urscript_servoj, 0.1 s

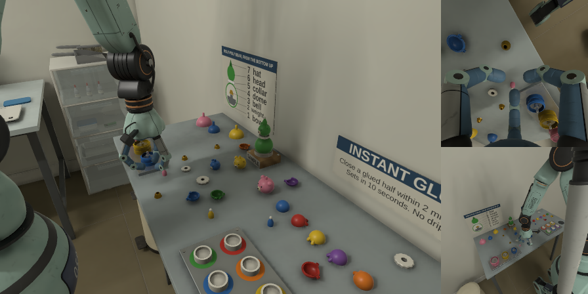R joints -26 12 139 -18 22 -72, 259 128 860, 1 -5 -100, -42 90 -5, 30, tips 0 -23 133, 20 12 133, -19 11 133. Torso joints 239. Base. Camera 145 -501 1239, 38 79 -47, 89 -45 -4
servoj([-0.4598, 0.2008, 2.4316, -0.3198, 0.3883, -1.2556])
rq_move(201)
set_thumb([0.000, -0.023, 0.133])
set_index([0.020, 0.012, 0.133])
set_middle([-0.019, 0.011, 0.133])
set_torso([0.239])
set_base([0.000, 0.000, 0.0000])

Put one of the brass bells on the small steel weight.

servoj([-0.4424, 0.2065, 2.4466, -0.3549, 0.3702, -1.2375])
set_middle([-0.019, 0.012, 0.133])
